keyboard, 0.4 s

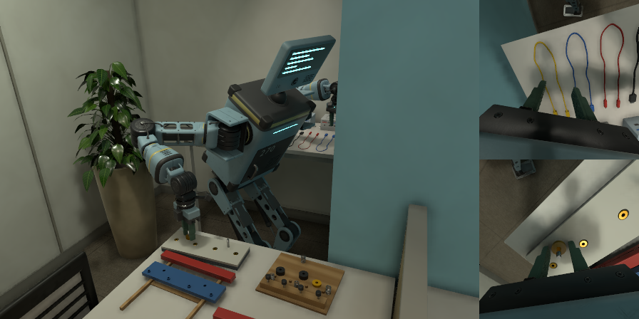R -221 757 1133, -1 100 -1, 61 0 -80, 36. L 503 616 1927, 0 100 1, -61 -1 79, 50. Base. Camera 1547, -2 38 92, 100 5 0

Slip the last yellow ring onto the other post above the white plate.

R> d28 r41 s16 q1
